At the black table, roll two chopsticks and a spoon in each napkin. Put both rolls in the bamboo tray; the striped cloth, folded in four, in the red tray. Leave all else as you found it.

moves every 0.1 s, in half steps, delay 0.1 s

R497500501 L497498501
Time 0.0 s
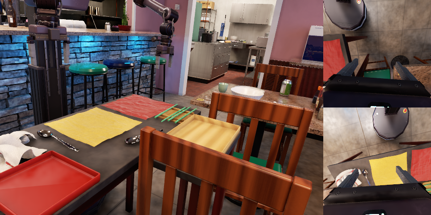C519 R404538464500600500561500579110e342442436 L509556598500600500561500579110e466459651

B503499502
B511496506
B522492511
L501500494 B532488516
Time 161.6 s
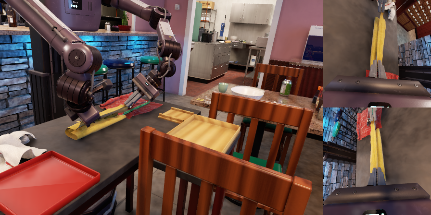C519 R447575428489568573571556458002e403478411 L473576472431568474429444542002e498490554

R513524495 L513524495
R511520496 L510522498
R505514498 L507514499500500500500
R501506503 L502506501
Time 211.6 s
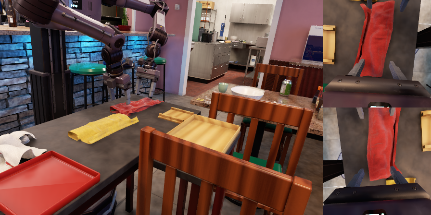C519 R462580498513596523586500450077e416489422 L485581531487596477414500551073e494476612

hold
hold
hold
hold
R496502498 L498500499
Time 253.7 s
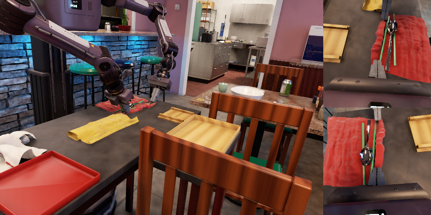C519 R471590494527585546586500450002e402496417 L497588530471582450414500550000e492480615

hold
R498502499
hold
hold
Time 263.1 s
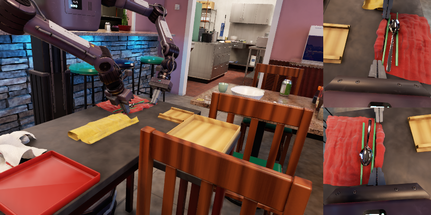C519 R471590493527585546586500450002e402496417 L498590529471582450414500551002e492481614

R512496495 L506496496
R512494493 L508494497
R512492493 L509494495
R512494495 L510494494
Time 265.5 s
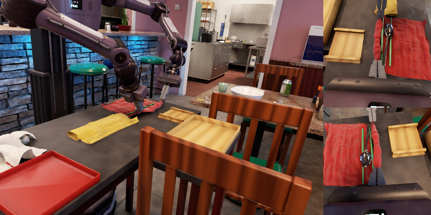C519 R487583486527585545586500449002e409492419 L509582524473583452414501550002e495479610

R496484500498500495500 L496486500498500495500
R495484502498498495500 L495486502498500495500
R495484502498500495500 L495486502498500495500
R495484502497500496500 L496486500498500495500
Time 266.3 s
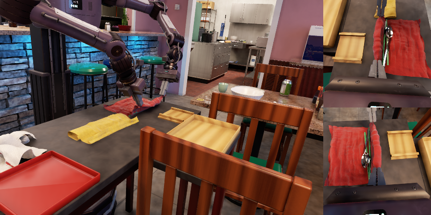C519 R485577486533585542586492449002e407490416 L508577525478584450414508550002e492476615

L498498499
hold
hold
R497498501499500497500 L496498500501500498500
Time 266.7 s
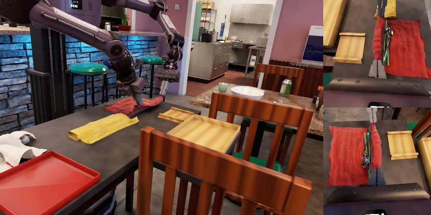C519 R485577486533585542586492449002e406489416 L508577525478584450414508550002e492476615

L493496501499500497500
R492496503497500496500 L491494505498500495500
R489492504496500494500 L488492505497500492500
R487490505497500492500 L487492505495500491500
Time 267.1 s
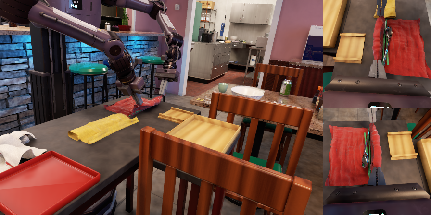C519 R484576487536584540585488449002e405489415 L507576526481584449414512550002e491476618

R486490506495500491500 L484492505495500491500
R486492506495500491500 L483490507496500489500
R486494506495500491500 L485492508496500489500
R485496508495500491500 L484496505495500491500
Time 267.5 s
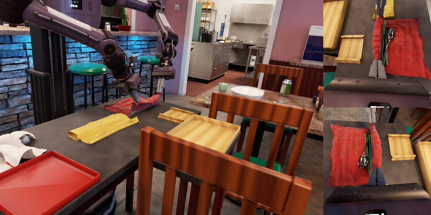C519 R482575488540583538585482450002e403489414 L504575527487583446415519550002e488475621

R486498506495500491500 L483498507497498492500
R484502505495500493500 L485500508497498492500
R483502507495500493500 L483502507495500491500
R483502507495500493500 L483502507497500492500
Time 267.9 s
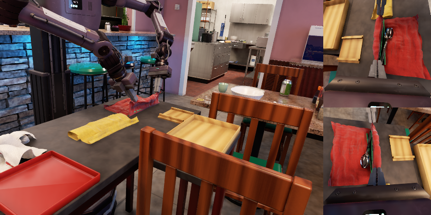C519 R479575490545582534583475451002e400490413 L501575529492583444416525549002e485474625

R485502508495500493500 L483502507497500492500
R486504506495500493500 L483504507496500494500
R486506506495500493500 L482504509497500492500
R486506506495500493500 L483504507497500492500
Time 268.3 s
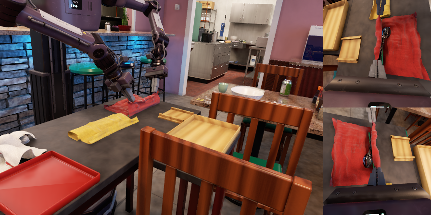C519 R476576492549581531582468452002e398492413 L498576531497581442418531548002e482474628

R486508506495500493500 L486506506497500492500
R487510505495500493500 L486508506497500492500
R487510505495502493500 L486510506496498494500
R488510505495502493500 L488512507496498494500
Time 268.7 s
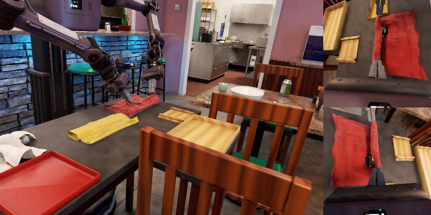C519 R474578493554580527580462453002e397494413 L495578532502580440420537547002e480474630

R488510505496500494500 L488512507497500492500
R488510505496500494500 L488510505497500492500
R487512505496500494500 L487512505496500494500
R489512504 L489512504498500495500
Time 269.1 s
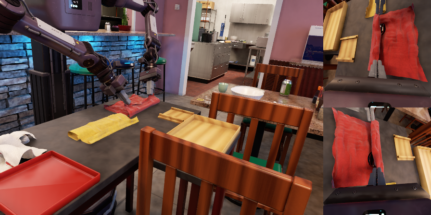C519 R472580494557578524578457454002e396496414 L493581534506579438421542546002e479474631

R492514503 L489514504
R494516504 L492516503502500501500
R492516503 L492518503503500504500
R493514501 L492516503
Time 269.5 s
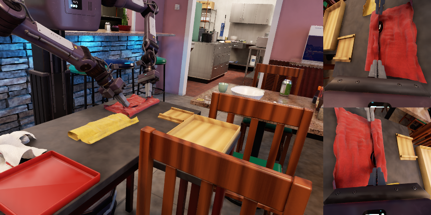C519 R470584495558578524578456454002e396498415 L491584535507579439422542546002e479476631

R495510502 L492512503501500503500
R495506502 L495508502501500503500
hold
hold
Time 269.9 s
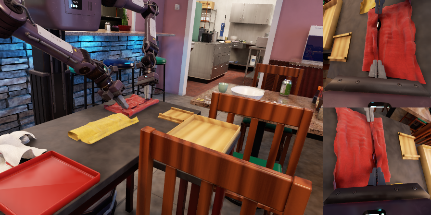C519 R470586496558578524577456454002e396499416 L490587535505579439421540546002e480477629

R498500499 L496498498
hold
hold
hold
R495498502 L497498501
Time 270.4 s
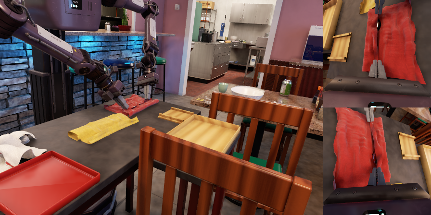C519 R470586495558578524577456454002e396499416 L490587535505579439421540546002e480477629

R492498503 L496500503502500501500
R489498504498500499500 L495500502
R488498505 L493500501501500503500
R488498505 L490500502
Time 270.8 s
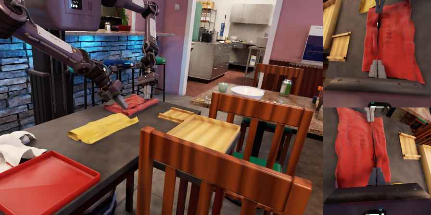C519 R469586496558578524577456455002e395499416 L490587535504580440421539546002e480477629

R488500505 L491500505503500504500
R487502505502500501500 L490502506503500504500
R486504506501500503500 L491502505503500504500
R488506505501500503500 L489502504
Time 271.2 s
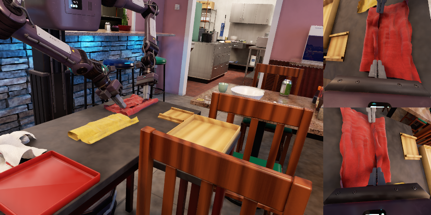C519 R466586497558578524578456455002e395500416 L488588536502581441420537547002e480477630

R489506504503500504500 L493500501501500503500
R490506502 L495500502
R493502501 L496498500
R495500502
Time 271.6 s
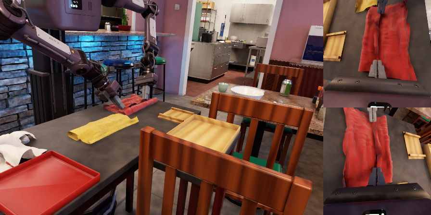C519 R465588498556579525579459454002e395500416 L487588537500581442419534547002e480477630

L497498501
hold
hold
hold
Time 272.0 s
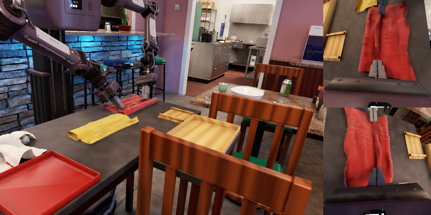C519 R464588499556579525579459454002e395501416 L487588537500581442419534547002e480477630

R498500499500500500511 L498500499500500500511
hold
hold
hold
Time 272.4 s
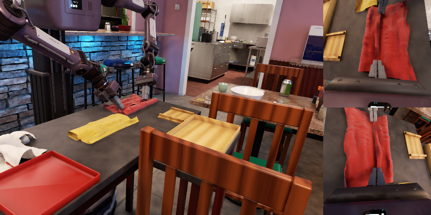C519 R464588499556579525579459454002e395501416 L487588537500581442419534547002e480477630

hold
hold
hold
hold
R496498500502500501500 L496496500502500501500
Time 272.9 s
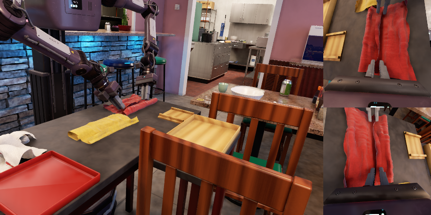C519 R464588499556579525579459454013e395501416 L487588537500581442419534547013e480477630

R495496502 L492494503503502504500
R488490505504500506500 L488488507504502506500
R480486508506500510500 L483484512506500510500
R478480509509500513500 L479480514509500513500
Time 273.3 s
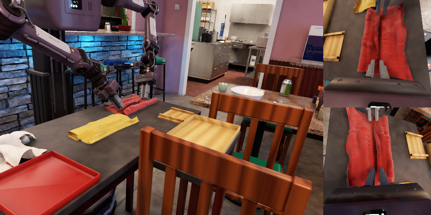C519 R463587500553580527580463453013e394500416 L485587538497583444418530549013e480476630

R476476508510500516500 L478478514510500516500
R474478507511500519500 L477480515508500515500
R473482509511500519500 L473482518508500515500
R470486512512500517500 L473486522508500515500
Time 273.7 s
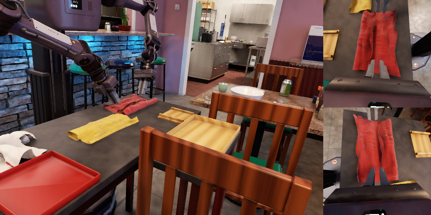C519 R458582502543584533584477451013e393498414 L481583542487585449415517550013e478473632

R467490513512500517500 L471492522506500514500
R466496514513498515500 L470496521505500513500
R469500514511498514500 L470500521503502513500
R471506513510500512500 L475506519504502511500
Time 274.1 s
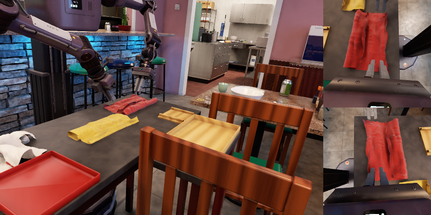C519 R451581505532585541586492450013e393496413 L475581547478586453414506551013e476471634

R477508511509500509500 L479510514503500508500
R484508505505500507500 L485506508502500505500
R492504503503500504500 L491502505
R496500500 L496500500
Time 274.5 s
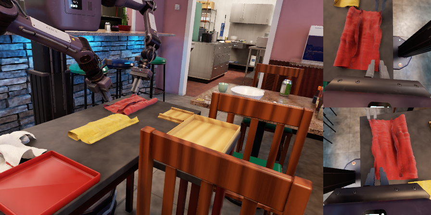C519 R447582507527585545586500449013e392497413 L471583550473585455414500551013e476472634

hold
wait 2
R498500499500500500507 L497500501500500500506
R497502501 L497502501
R495504502501500498500 L496504500
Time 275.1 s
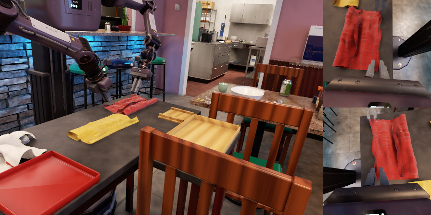C519 R447583507527585546586500449013e392497413 L471583550473585455414500551013e476472634

R492508503 L495506502497500501500
R492510503503500499500 L494508504
R495512502504500497500 L494512504497498501500
R495514502 L493512501
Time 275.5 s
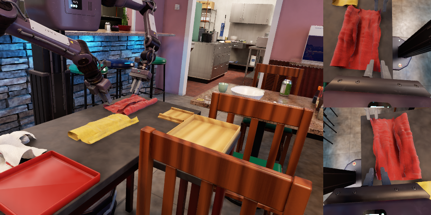C519 R446585507527584547586500449020e391498414 L471585550472584453414500551019e476472634

R495514502 L496512500
R496514500503500499500 L498514499499500502500
R498514499 L497514501
R498512499 L498510499
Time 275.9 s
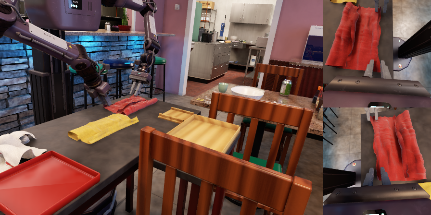C519 R446588508528583548586500449020e390500414 L470589551471583452414499551019e477474633

R497508501 L498508499498500499500
R498506499501500498500
L497502501
L498500499e507498495
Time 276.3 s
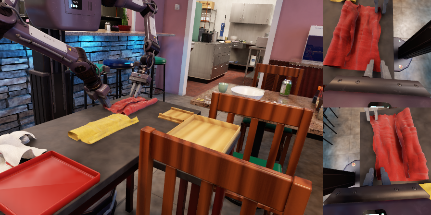C519 R446590508529583548586500449020e390501415 L470590551472583452414500551019e478475632

hold
R498500499
hold
hold
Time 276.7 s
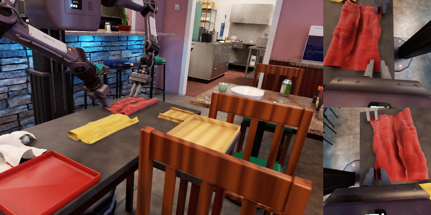C519 R446590508529583549586500449020e389501415 L470590551472583452414500551019e479474632

R498502499 L497500501
L498502499
R496504498 L498504499
L497506501
hold
L497504501
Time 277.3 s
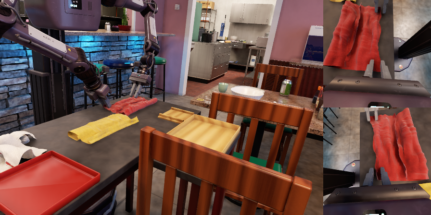C519 R446590508529582549586500449020e389501415 L470590551472583451414500551019e479474632

hold
hold
R498504499499500502494 L497504501500500500494
hold
L497502501
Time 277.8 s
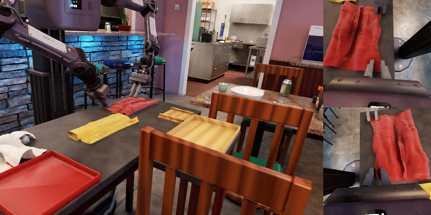C519 R446590508529582549586500449020e389501415 L470590551472582451414500551019e479474632

hold
R496502500500500500495 L498504499503500499496
hold
R496504500500500500497 L497504501500500500497
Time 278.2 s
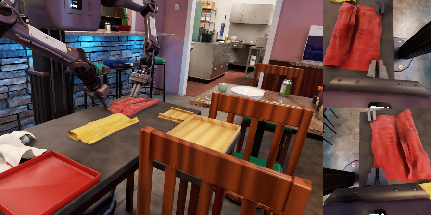C519 R446590507529582549586500449008e389501415 L470590550472583452414500551008e479474632

hold
R496504500499500502497 L497504501500500500497
hold
hold
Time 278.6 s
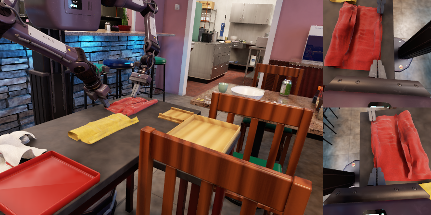C519 R446590508529582549586500449002e389501415 L470590550471582451414500551002e479474632

R497504501500498500504 L497504501503500499504
hold
hold
hold
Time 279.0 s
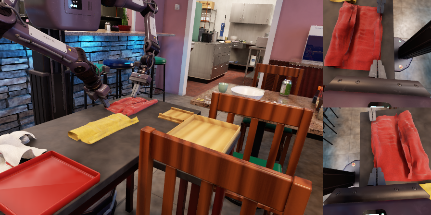C519 R446590508529582549587500450002e389501415 L470590550472583452414500551002e479474631

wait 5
R498502499
R498500499 L498500499
R501490498499502502500 L501492498
R502482496 L504482496
R504476496501500503500 L507474495502500501500
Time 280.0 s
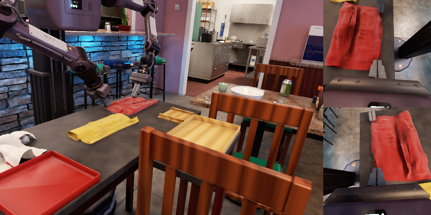C519 R446589507528583548586500449002e390500414 L471589550472583452414500551002e478474632

R505474494502500505500 L505472494503500504500
R508472493502500505500 L507474495502500505500
R508474493502500505500 L508474493504500506500
R510474494504500506500 L508474493504500506500
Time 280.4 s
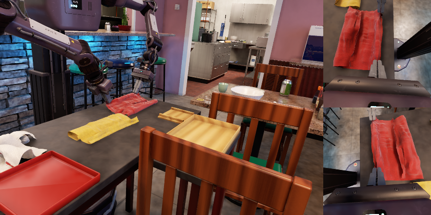C519 R448583506525583549586504449002e391498413 L473583549469583453414496550002e478472633

R510476494504500506500 L508474493504500504500
R511478492503500508500 L511476492506500505500
R512480490503500508500 L513480491505500507500
R516480490503500508500 L516482490505502507500
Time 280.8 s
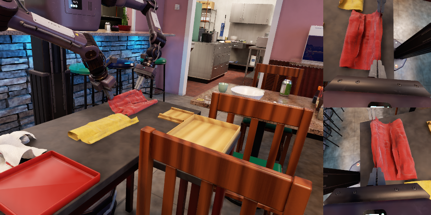C519 R451578504521583551586510449002e393495413 L475578547465583456414490550002e478472632

R516482490504500511500 L515480487508502506500
R516482490504498511500 L515480487508500506500
R516482490503498508500 L514482489508500506500
R514484489502500510500 L516484490507500508500
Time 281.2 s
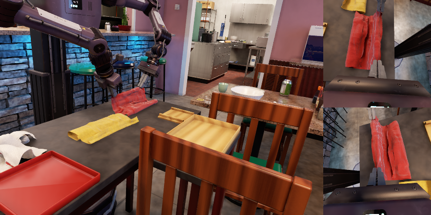C519 R455574502514583553585517450002e397492413 L479574545461583461415483550002e482472629

R517486488502500510500 L517488488507500508500
R520490487502500510500 L519490485507500508500
R521492486504500511500 L521492486508502506500
R520494487505498509500 L520492487508502506500
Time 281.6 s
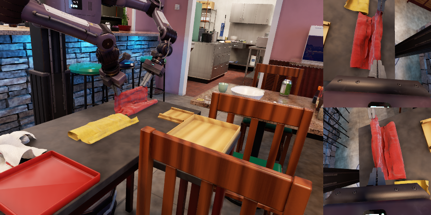C519 R459571500508583555583525450002e401490414 L484572542456583466416475549002e486473624

R520494487503498508500 L520492487507500508500
R520494487502500510500 L518494487507500508500
R520496487504500511500 L518496487508502506500
R518500487505500509500 L521500486506502505500
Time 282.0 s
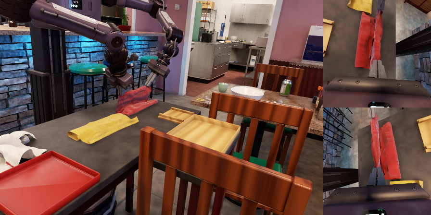C519 R464570497501582557581532452002e406489415 L489570539451582471418468548002e491474617

R521502486503500508500 L521502486505500507500
R521504486503498508500 L520504487505500507500e523502458
R520506487503498508500 L520504487505500507500e522500455
R518508487504500506500 L520506487506500505500
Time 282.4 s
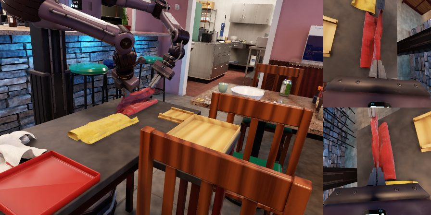C519 R469571494495580559579539453002e411488418 L494571536446580475421461547002e496475609

R517508488502500505500 L518508487504500504500
R515510487502500505500 L516512486504502504500
R517512488502500505500 L515512487504502504500
R517516488502500505500 L516514490504500502500
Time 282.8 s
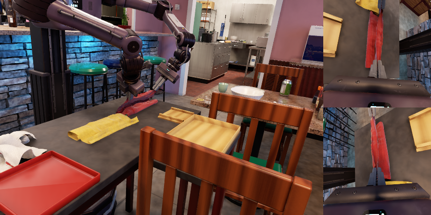C519 R474574491491579561577544454002e416488421 L499574534443579478423456546002e500476601

R517516488500498504500 L516516490504500502500
R514518489 L514518489
R513518491499500502500 L513518491502500501500
R511520492 L511520492
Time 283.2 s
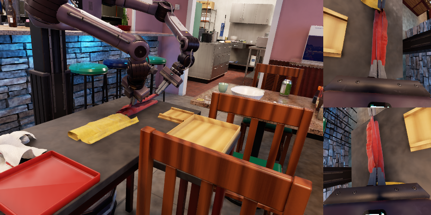C519 R478578489488579561576546455002e421488426 L503578531441578480423454545002e502478593

R508524493499500497500 L508522493
R505526494 L505526494499500497500
R505526494497500496500 L505526494498500495500
R504524497496500494500 L504522496496500494500
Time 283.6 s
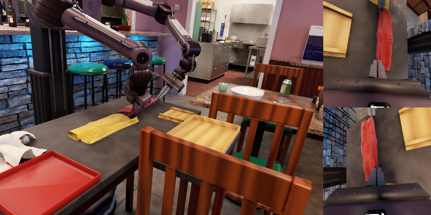C519 R480583487489579561577546455002e423490429 L505583530442579480423455545002e502481587

R501520498495500493500 L501520498496500494500
R499512497 L498514499496500494500
R498506499499500497500 L498506499
hold
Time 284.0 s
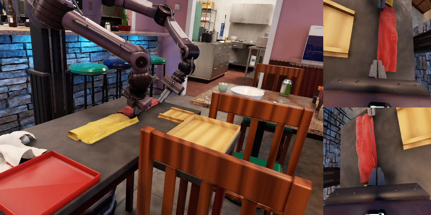C519 R481587487492581558578541453002e423492430 L506587529445581478421459546002e502483587

R496500498
hold
L496498500
hold
hold
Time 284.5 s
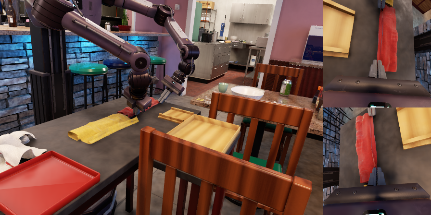C519 R481588487492581558578541454002e423492430 L506588529445581478421459546002e502483587

L498498499499500497500
R499500497499500497500 L501500498
R504502497496500494500 L504500496498500495500
R504502496495500493500 L506502492496500494500
R504502496495500493500 L506502492496500494500
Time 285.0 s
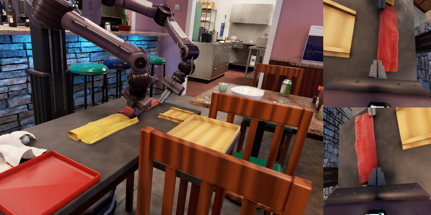C519 R482588486494582557579539453002e423492430 L507588529447582477420461547002e502483588

R504502497496500494500 L504500496496500494500
R501500498 L502498496
hold
hold
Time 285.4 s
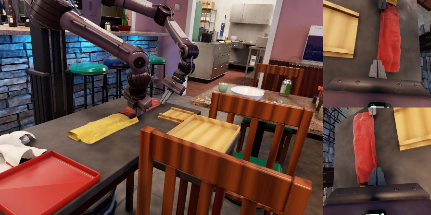C519 R483589486497583555581535452002e422492429 L508589528450583475419466547002e501483589

hold
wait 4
R496500498498500499511 L496498500501500498511
hold
hold
